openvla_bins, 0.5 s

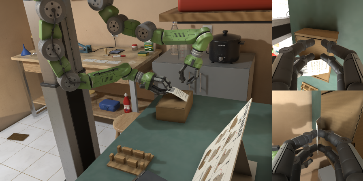R 169 -8 1309, 91 38 -19, -24 83 50, 0, tips 18 -6 146, 18 5 146, -18 5 146, -18 -6 145. L 271 -54 1362, -25 85 46, 90 38 -22, 11, tips 18 14 146, 18 -13 146, -18 -14 146, -18 14 146. Base. Camera 672, -9 -91 -41

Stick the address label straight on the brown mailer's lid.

126 140 134 140 113 158 0 128 128 128 128 128 128 128 128 128 128 128 128 106 162 78 136 132 126 24 128 128 128 128 128 128 128 128 128 128 128 128 128 128 128
